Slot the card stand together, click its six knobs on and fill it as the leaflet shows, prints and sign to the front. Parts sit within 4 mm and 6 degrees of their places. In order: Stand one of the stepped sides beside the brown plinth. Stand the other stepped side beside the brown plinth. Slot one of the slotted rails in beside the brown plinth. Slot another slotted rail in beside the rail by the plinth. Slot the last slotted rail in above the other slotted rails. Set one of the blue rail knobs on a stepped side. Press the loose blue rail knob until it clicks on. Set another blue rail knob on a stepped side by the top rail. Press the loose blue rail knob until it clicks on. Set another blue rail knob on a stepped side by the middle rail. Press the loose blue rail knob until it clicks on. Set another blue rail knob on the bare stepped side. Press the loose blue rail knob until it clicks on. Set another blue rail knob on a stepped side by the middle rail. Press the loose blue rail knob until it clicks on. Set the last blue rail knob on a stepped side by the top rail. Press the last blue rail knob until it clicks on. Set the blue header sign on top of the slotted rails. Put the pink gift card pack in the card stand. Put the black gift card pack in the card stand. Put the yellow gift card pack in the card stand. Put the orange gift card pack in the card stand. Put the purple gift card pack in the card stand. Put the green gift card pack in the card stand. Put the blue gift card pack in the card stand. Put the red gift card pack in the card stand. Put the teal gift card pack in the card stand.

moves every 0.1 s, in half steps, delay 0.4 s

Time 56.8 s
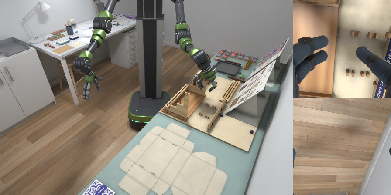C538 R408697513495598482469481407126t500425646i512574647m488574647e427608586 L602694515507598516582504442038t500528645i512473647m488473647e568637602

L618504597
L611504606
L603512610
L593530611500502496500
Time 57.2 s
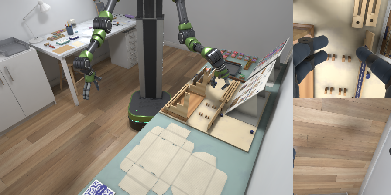C538 R408697513495598482469481407126t500425646i512574647m488574647e427608586 L624694522508598515582503442038t500528645i512473647m488473647e576639605

L578554598
L558578578
L538588551
L520584530
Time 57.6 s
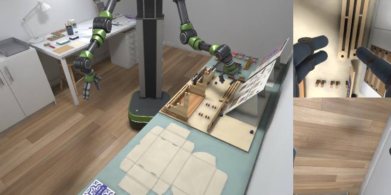C538 R408697513495598482469481407126t500425646i512574647m488574647e427608585 L642695537509599515582502442038t500528645i512473647m488473647e580642615

L509564515
L503538508
L500516504498500500500
hold
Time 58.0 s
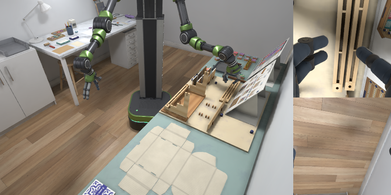C538 R408697513495598482469481407126t500425646i512574647m488574647e427608585 L653705550510598515581501441038t500528645i512473647m488473647e582645622

hold
hold
hold
hold
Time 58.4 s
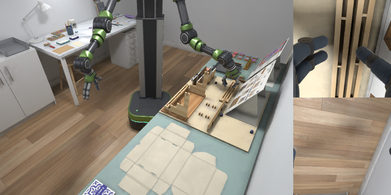C538 R408697513495598482469481407126t500425646i512574647m488574647e427607585 L654714552510598515581501441038t500528645i512473647m488473647e582645622

hold
L496498500
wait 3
L500498502
hold
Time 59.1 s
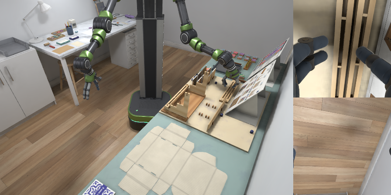C538 R408697513495598482469481407126t500425646i512574647m488574647e427608585 L654714552510598514581500442038t500528645i512473647m488473647e582645622

hold
L493512509
L485524515500498498500
L485532515
L489530511
L496522506
L496516504
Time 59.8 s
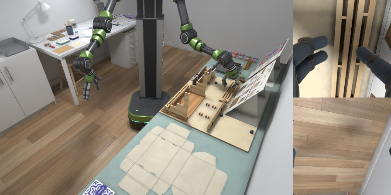C538 R408697513495598482469481407126t500425646i512574647m488574647e427608585 L654714552510598514581500442038t500528645i512473647m488473647e582645622

L494510506
L487508511
L485512513
L485516511t500501501
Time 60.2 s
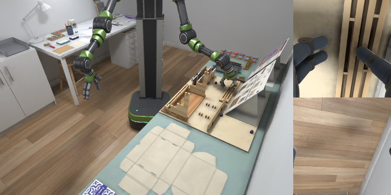C538 R408697513495598482469481407126t500425646i512574647m488574647e427608585 L652719554510598514582500442038t500528645i512473647m488473647e581646624

L491520509t500502501
L494524506t500503501
hold
L494524506t500504502
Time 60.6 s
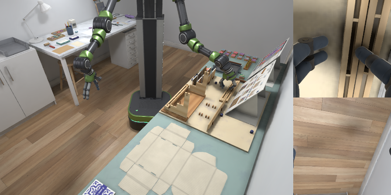C538 R408697514495598482469481407126t500425646i512574647m488574647e427607585 L651720555511598514582499442036t500526645i512473647m488473647e580646625

hold
Lt500505502
hold
Lt500506502
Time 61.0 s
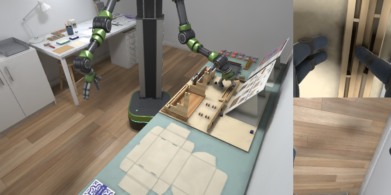C538 R408697514495598482469481407126t500425646i512574647m488574647e427607585 L651721555512598513582497442036t500526644i512473647m488473647e579646625

Lt500504502i500505500m500505500
Lt500502501m500506499
Li500505500m500506500
Li500505500m500506500
Li500505500m500505500
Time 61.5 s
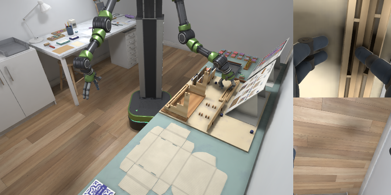C538 R408697514495598482469481407126t500425646i512574647m488574647e427607585 L650721555513598513582497442036t500526645i512473647m488473647e579647625

Li500505500m500506500
Li500505500m500506500
Li500505500m500506500
Li500505500m500506500
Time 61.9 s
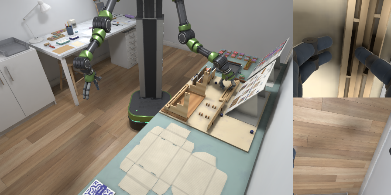C538 R408697514495598482469481407126t500425646i512574647m488574647e427607585 L651721555513598513582497442029t500526644i512479647m488480647e579647625

Li500505500m500506500
Li500506500m500506500
Li500506500m500506500
Li500506500m500506500
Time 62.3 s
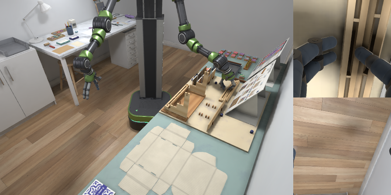C538 R408697514495598482469481407126t500425646i512574647m488574647e427607585 L651721555513598513582497442023t500526644i512485647m488486647e579647625

Li500503499m500502499
Lt500496500i500504498m500505497
Lt500486497i500510495m500511494
Lt500477492i500516491m500517490
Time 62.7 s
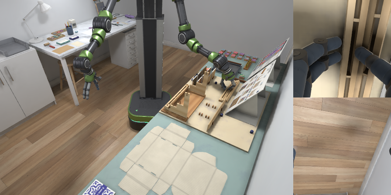C538 R408697514495598482469481407126t500425646i512574647m488574647e427607585 L651721555513598513582497442017t500526644i512491647m488493647e579647625

Lt500477491m500517490
L493516507i500513493m500517491
L493492507
L490458505
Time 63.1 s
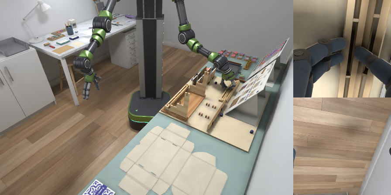C538 R408697514495598482469481407126t500425646i512574647m488574647e427607585 L651721555513598513582497442011t500525644i512498644m488496646e579647625

L490416501
L490378495t500481493i500503498
L483358487
L474354482
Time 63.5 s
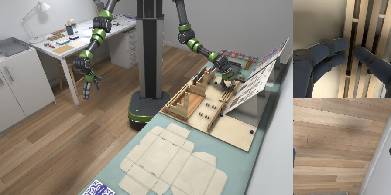C538 R408697514495598482469481407126t500425646i512574647m488574647e427607585 L650721555512598513582498442006t500524643i512503642m488497645e579647625

L463358469
L455364459502500502500
L442376446
L431388435
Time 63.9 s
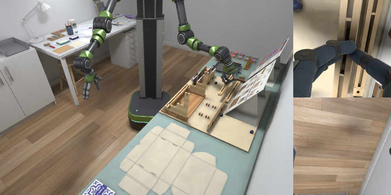C538 R408697513495598482469481407126t500425646i512574647m488574647e427608585 L648703554511598514582499442000t500517642i512508639m488491648e577648627

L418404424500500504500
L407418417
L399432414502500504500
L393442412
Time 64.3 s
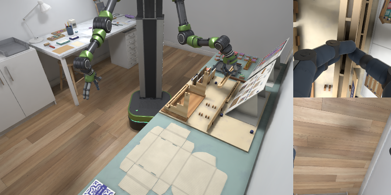C538 R408697513495598482469481407126t500425646i512574647m488574647e427607585 L641683547511598514582500442000t500516642i512508639m488491648e577646623

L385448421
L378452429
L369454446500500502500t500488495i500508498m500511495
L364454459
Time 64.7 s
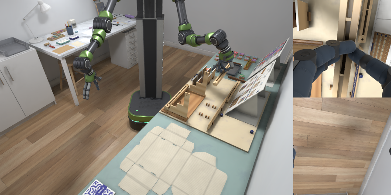C538 R408697513495598482469481407126t500425646i512574647m488574647e427608585 L627670534509598515581501442000t500516642i512508639m488491648e576643613

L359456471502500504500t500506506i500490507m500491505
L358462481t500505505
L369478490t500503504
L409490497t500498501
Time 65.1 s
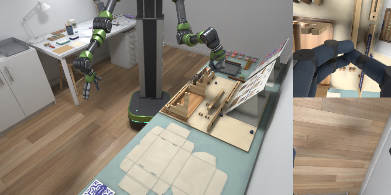C538 R408697513495598482469481407126t500425646i512574647m488574647e427608585 L608663523509598516581502442000t500511640i512507640m488505642e571639604

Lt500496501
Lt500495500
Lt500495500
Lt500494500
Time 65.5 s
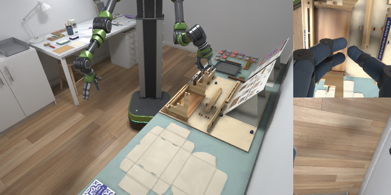C538 R408697513495598482469481407126t500425646i512574647m488574647e427608586 L586658520508598517581503442001t500516645i512497646m488497646e563637600

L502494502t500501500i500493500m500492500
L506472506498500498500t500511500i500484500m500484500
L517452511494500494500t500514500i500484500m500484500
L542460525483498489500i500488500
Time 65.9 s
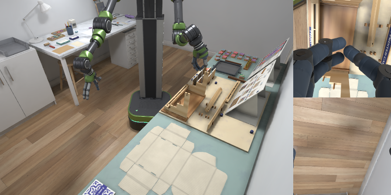C538 R408697513495598482469481407126t500425646i512574647m488574647e427608586 L583658520507598517581504442000t500510646i512496647m488497646e561637600

L569486539472498482500
L590516549464498477500
L601536554460498473500
L605548556460500471500
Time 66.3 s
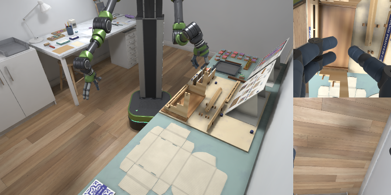C538 R408697513495598482469481407126t500425646i512574647m488574647e427608586 L584653520509598515581501442019t500519646i512483647m488483646e561637600

L605554556460500471500
L605556556460502471500
L603558554460504471500
L590576549464504473500
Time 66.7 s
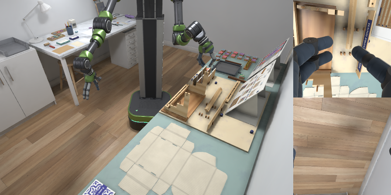C538 R408697513495598482469481407126t500425646i512574647m488574647e427608586 L598656526520598497581481445026t500522646i512479647m488480646e563644612

L573596540470504478500
L551618530481502483500
L532634520487502489500
L517642513
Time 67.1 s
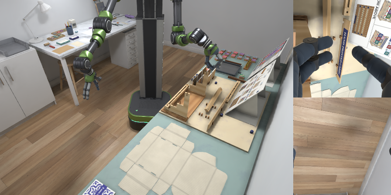C538 R408697513495598482469481407126t500425646i512574647m488574647e427608585 L615664534534591476576458451026t500522646i512479647m488479646e563651633

L509642507496502496500
L504634506
L502622506
L502600504
